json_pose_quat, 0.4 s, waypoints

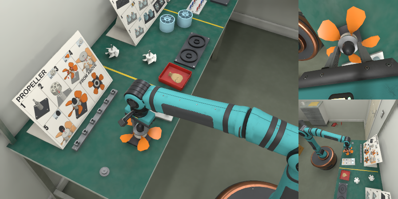R 699 -1 895, -1 -1 -100, 100 -6 -1, 48. Camera 395 512 1920, 27 -52 -81, -87 -49 2
{"arm": {"position": [0.699, -0.001, 0.895], "rotation": [0.000, -0.730, -0.684, 0.008], "gripper": 0.048}}

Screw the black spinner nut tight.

{"arm": {"position": [0.699, 0.000, 0.895], "rotation": [-0.001, -0.491, -0.871, 0.008]}}
